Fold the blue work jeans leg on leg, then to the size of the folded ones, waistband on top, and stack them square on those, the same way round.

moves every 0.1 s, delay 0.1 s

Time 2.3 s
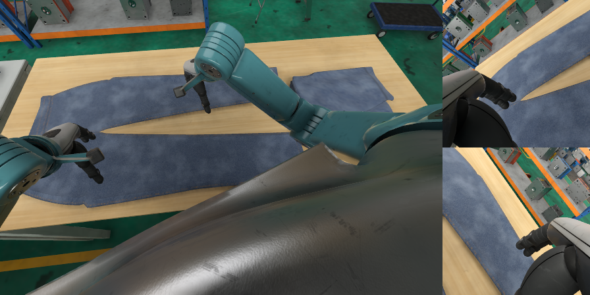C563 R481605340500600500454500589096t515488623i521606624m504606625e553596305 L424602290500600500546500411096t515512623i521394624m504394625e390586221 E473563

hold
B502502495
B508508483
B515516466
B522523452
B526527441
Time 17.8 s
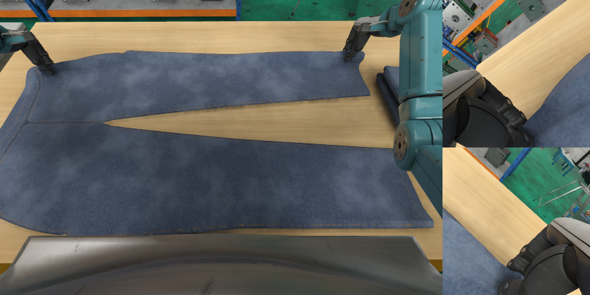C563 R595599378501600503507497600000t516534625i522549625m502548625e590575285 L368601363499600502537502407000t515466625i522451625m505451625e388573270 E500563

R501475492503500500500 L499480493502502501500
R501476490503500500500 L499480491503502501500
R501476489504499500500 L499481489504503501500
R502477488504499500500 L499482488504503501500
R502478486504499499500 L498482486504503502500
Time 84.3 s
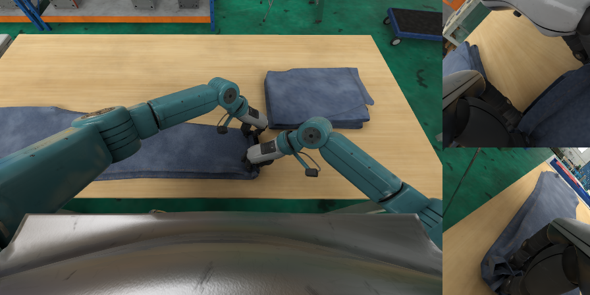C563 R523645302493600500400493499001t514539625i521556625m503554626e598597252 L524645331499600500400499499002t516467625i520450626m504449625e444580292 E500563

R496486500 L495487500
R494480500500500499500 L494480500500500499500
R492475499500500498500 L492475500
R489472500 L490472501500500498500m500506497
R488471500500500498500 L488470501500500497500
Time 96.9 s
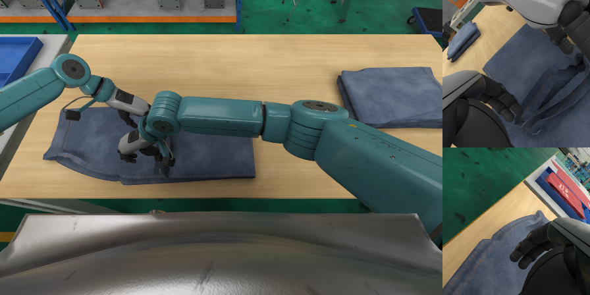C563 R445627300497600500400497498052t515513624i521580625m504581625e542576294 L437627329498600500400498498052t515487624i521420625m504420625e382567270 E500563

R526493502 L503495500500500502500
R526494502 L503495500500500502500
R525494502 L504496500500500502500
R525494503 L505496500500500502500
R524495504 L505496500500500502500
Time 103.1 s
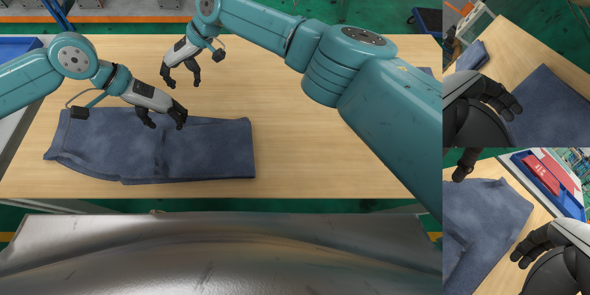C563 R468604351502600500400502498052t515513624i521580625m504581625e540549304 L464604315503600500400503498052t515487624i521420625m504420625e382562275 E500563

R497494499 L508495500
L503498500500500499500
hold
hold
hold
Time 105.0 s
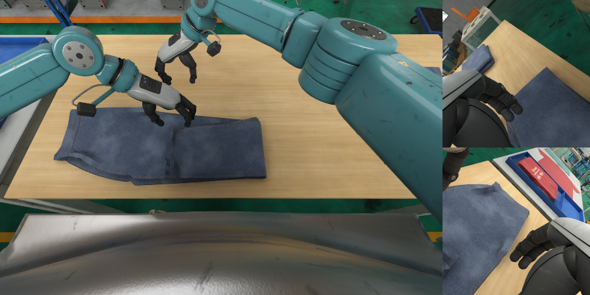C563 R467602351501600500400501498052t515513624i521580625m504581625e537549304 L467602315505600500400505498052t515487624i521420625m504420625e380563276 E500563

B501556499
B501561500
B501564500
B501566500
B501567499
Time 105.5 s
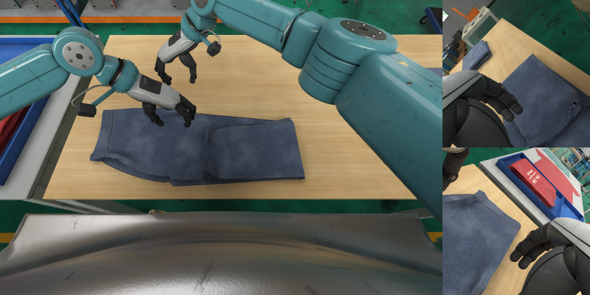C563 R467602351501600500400501498052t515513624i521580625m504581625e536549304 L467602315505600500400505498052t515487624i521420625m504420625e379563275 E500563

B502567499
B502566500
B501563500
B501559500
B501554499
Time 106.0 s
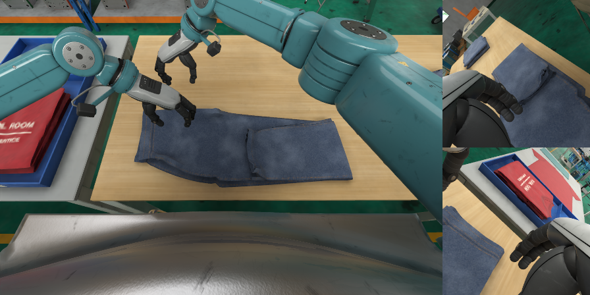C563 R467602351502600500400502498052t515513624i521580625m504581625e537549304 L467602315506600500400506498052t515487624i521420625m504420625e380563275 E500563

B501548499
B501540500
B501532500
B500524500
B500516500
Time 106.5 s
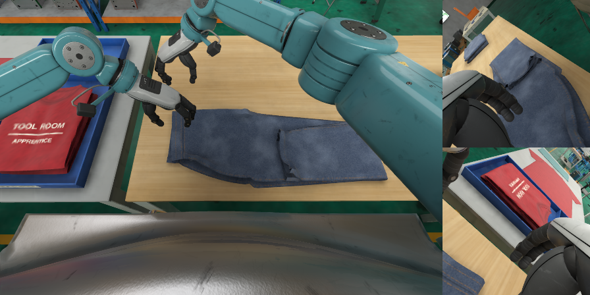C563 R467602351502600500400502498052t515513624i521580625m504581625e539549304 L467602315506600500400506498052t515487624i521420625m504420625e382563275 E500563

hold
hold
hold
hold
hold
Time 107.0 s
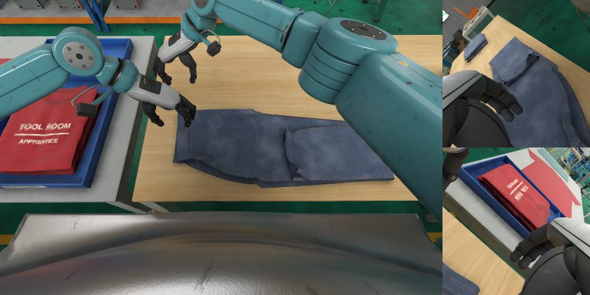C563 R467602351501600500400501498052t515513624i521580625m504581625e540549304 L467602315505600500400505498052t515487624i521420625m504420625e383563275 E500563

hold
R501504500e500509500 L501504500e501507500
R501511500e500521500 L501510500e502518499
R499519501e500531500 L500518500e502527500
R499524501e500536501 L499524501e502531500
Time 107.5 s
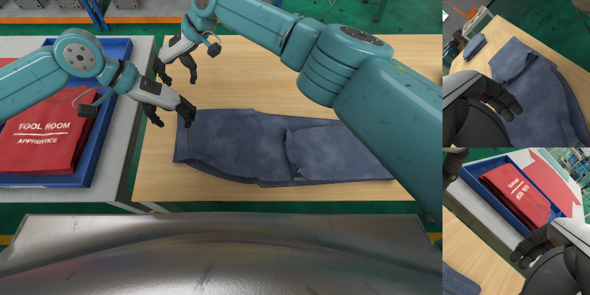C563 R467603350501600500400501498052t515513624i521580625m504581625e540554303 L467603314506600500400506498052t515487624i521420625m504420625e384567275 E500563

R500527500e500537501 L499527501e502531500
R501523500500500500500e501532502 L500524501500500500500e501527501
R500520500e501529503 L500520500e500525502
R500520501e502528504 L500519500e500525502
R500520500e502529503 L500519500e500525502
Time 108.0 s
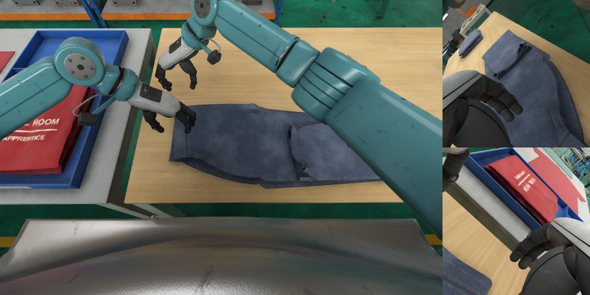C563 R467605347501600500400501498052t515513624i521580625m504581625e541560301 L467604311505600500400505498052t515487624i521420625m504420625e384571271 E500563

R500519500e502528503 L500519500e500523502
R500519500e501528503 L500519500e499523502
R500520500e501529503 L500520500e499524502
R500519499e501530503 L500519500e500524503
R500515500e501528503 L500516499e499523503
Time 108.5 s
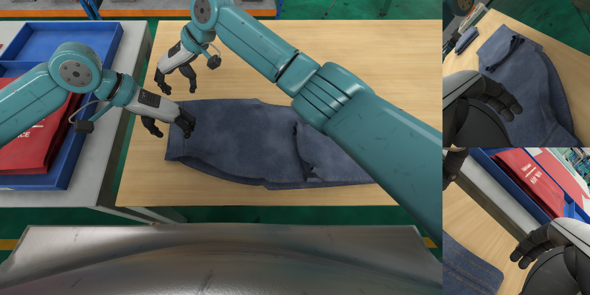C563 R468604343501600500400501498052t515513624i521580625m504581625e542565298 L467604307505600500400505498052t515487624i521420625m504420625e384573268 E500563

R500509500e500524503 L500510499e499520504
R499503499e499514501 Le500511502
hold
R500499499
hold
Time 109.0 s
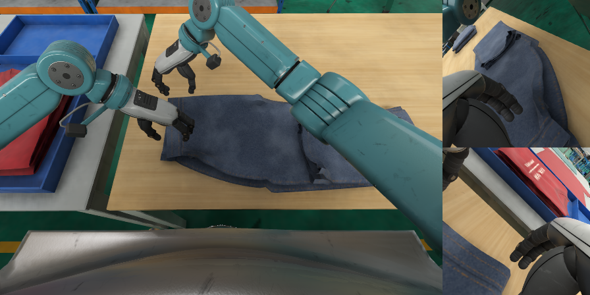C563 R467601340501600500400501498052t515513624i521580625m504581625e542566297 L467601304505600500400505498052t515487624i521420625m504420625e384572267 E500563

hold
R498502500 L499502500
R496503499 L498503500
R494505499e498497501 L496505500
R493508499e498495502 L495507500
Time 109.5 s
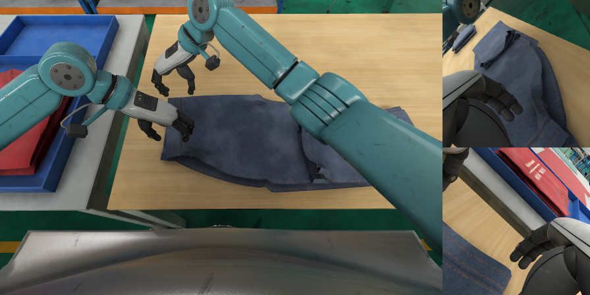C563 R466602340501600500400501498052t515513624i521580625m504581625e541565297 L466602304505600500400505498052t515487624i521420625m504420625e383572266 E500563

R492510499e497495501 L495509500500499499500
R491511498e496496501 L495511500
R493512499501499500500e497497501 L495513500
R495514499e497498500 L496514501
R497514499500500500500e498499500 L498514501
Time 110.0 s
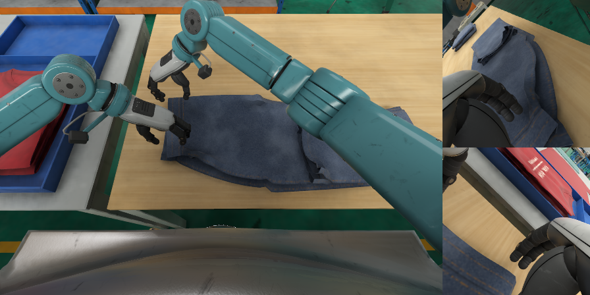C563 R463608340502600500400502497052t515513624i521580625m504581625e539563297 L464608304506600500400506497052t515487624i521420625m504420625e382573262 E500563

R498514499e499500500 L499514500
R499513500e499501500 L500512499
R500510501e499501499 L500510499
R500508500 L500508500
R500506500 L500506500
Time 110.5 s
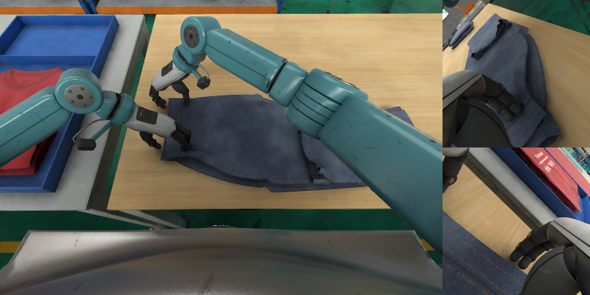C563 R462615339502600500400502497052t515513624i521580625m504581625e539564297 L463615304506600500400506497052t515487624i521420625m504420625e382575261 E500563

R501505500
L499503500500500500500i500499500
Rt501502500 Lm500499501
hold
Rt501504500i500497500m500498500e502499501 Lt500497500i500502500m500502501
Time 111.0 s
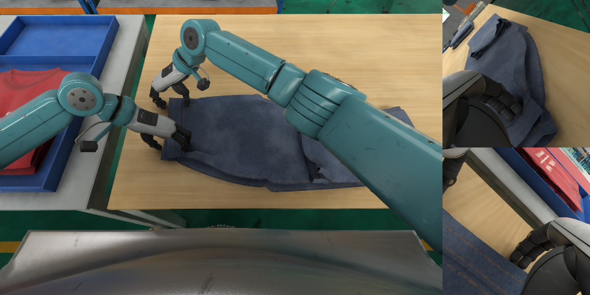C563 R462615340502600500400502497053t515513624i521580625m504581625e538564297 L463615304507600501400507497052t515487624i521420625m504420625e382575261 E500563

Rt500506500i500495500m500495500 L501503500t500495500i500505500m500504500
R503504501 Lm500505500
R503504501i500496500m500495500e506500502 L501503501t500495500i500505500m500505500
R503504500i500496500m500496500e507498503 L501503501t500496500i500504500
R503504500t500504500i500496500m500496500e506499502 L502502500t500496500i500505500m500504500
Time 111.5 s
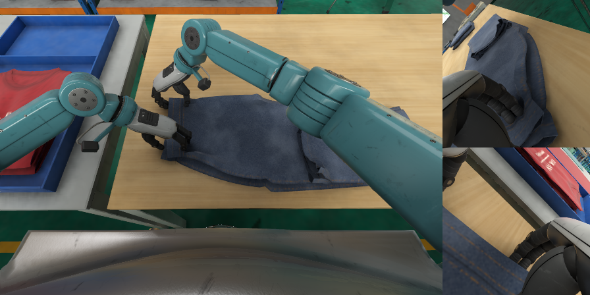C563 R462615340502600500400502497044t515516624i521574625m504575625e540562298 L464615304508600501400508497043t515482624i521424625m504424625e382576261 E500563

R503504500i500496500m500496500e505500502 L502502500t500496500m500504500
R503504501t500504500i500496500m500496500e505500502 Lt500496500i500505500m500504500
R503504501i500496500m500496500e505499502 L501503500t500495500i500505500m500504501
R503504500t500504500i500496500m500495500e505499501 L502503500t500495500i500505500m500504501
R504504500t500503501i500496500m500495500e505499501 L502503501t500495500i500505500m500504500
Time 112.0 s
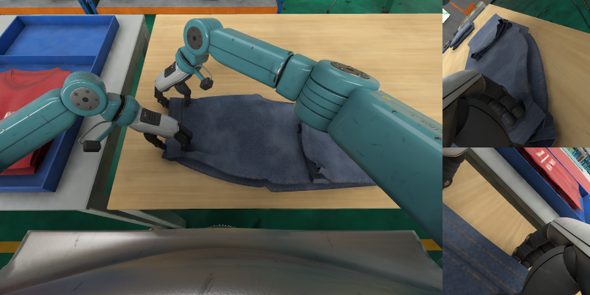C563 R464615340502600500400502497034t515520624i521568625m504569625e542560299 L466615304507600501400508497034t515478625i521429625m504429625e383576262 E500563

Rt500503501i500496500m500495500e505499501 L502503501t500495500i500505500m500505500
R503504501t500503501i500496500m500495500 Lt500494500i500506500m500505500
R504504501t500504500i500496500m500495500 L501503500t500493499i500506499m500505500
R504505500t500505500i500495500m500495500e505498502 L502504500t500495499i500507499m500505500
R504505500t500505500i500495500m500495500e505497502 L502504500t501498500i500506500m500505500
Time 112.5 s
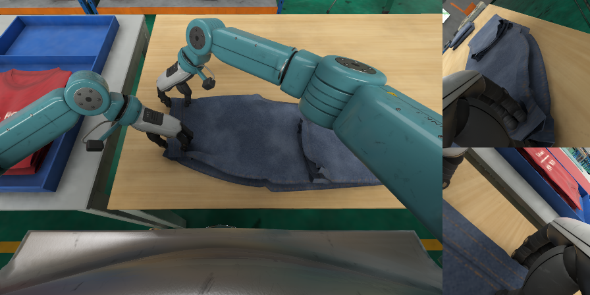C563 R465615340502600500400502497023t515525624i521563625m504562626e544559300 L467615305507600501400507497025t514474625i521435626m504434625e384577263 E500563

R504505501t500505500i500494500m500494500e505498502 L502504500t501499500i500505500m500505500
R504505501t500506500i500494500m500494500 L502504500i500506500m500506500
R504505501t500506500i500493499m500494499 L502504500i500507499m500506499
Rt500501500i500497499m500493499 Li500507499m500506499
Rm500493499 Li500507499m500506499
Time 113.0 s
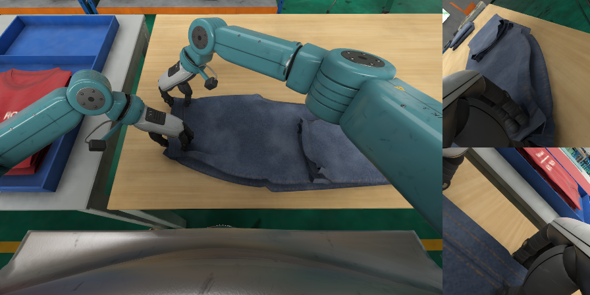C563 R466614340502600500400502497014t515528625i521558626m504556626e545557301 L468614305507600501400507497020t514476625i521442626m504440626e385577264 E500563

Rm500494499 Li500506500m500505500
R502505500m500494500 Li500506500m500505500
Rt501509498i500494498m500498498 Li500507499m500501500
Rt502518495i499489496m500496497 Lt502492499i499506498m500502499
Rt502524492i499486494m501494495 Lt502483496i498510496m500505497
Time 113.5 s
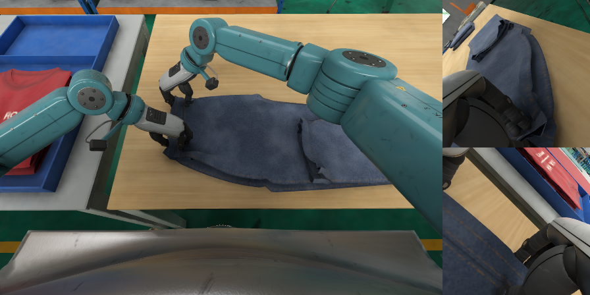C563 R466615340502600500400502497008t515530624i521555625m504550625e546557301 L468614305507600501400507497015t514475625i522448626m504443626e385577264 E500563

Lt503476493i498513494m500508497
Rt502520493i499489496m500494497 Lt503477493i499514494m500507497
hold
Lt503479493m500505498
Rt502520493i500489495m501494497 Lt503477492i494511495m500506498
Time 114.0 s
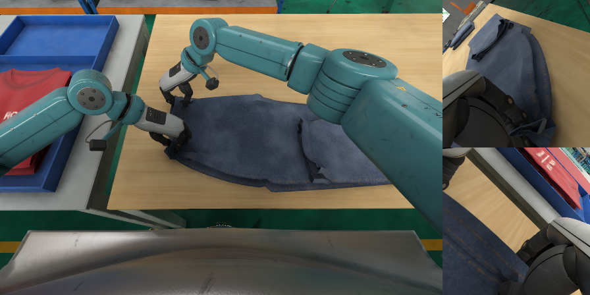C563 R466615339502600500400502497003t515533624i520553624m504549624e546557301 L468614305507600501400507497003t514469624i526454624m504449624e385577264 E500563

hold
R501501501 L500501499m501506498
R502496501t502521493m500493497 L500497498t503476492
R504489501500500501500i498490496 L502489499
R506481501 L504481499499500501500t503476492i494511495m500506498
R508474501500500501500i499489496 L506474499
